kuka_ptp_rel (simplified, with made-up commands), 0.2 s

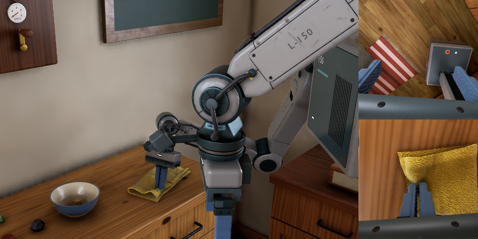R joints 13 20 100 -149 105 -51, 541 -328 28, 11 18 -98, 85 -53 0, 4. L joints -18 144 122 131 -48 25, 451 379 351, 0 0 -100, 0 -100 0, 110. Torso joints 821. Camera 533 936 730, -4 -94 -35, -100 4 1

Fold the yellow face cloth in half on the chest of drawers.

R: PTP_REL {A1 -0.04, A2 -0.01, A3 0.05, A4 -0.03, A5 0.05, A6 -0.02}
R: GRIP(18.8)
